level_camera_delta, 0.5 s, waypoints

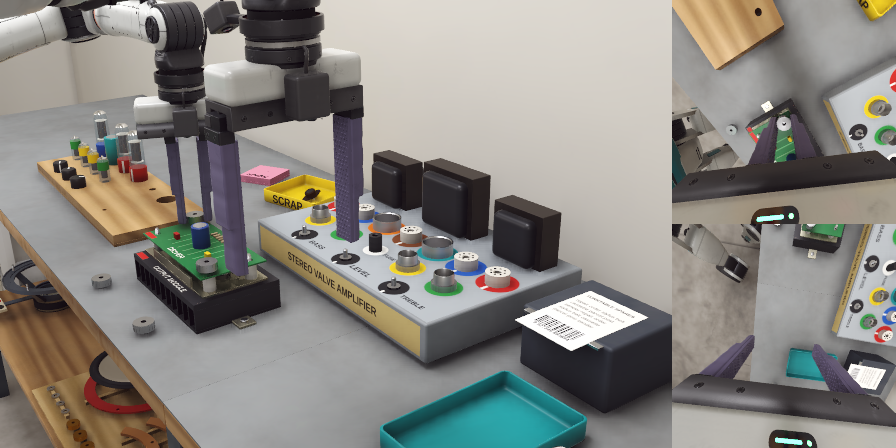R -46 272 651, 0 100 0, 82 0 57, 108. L -213 382 1034, 0 100 1, 98 0 21, 24. Camera 1288, -1 36 93, 100 3 0

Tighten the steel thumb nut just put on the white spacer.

R500500500500501501500 L501500499499636500476
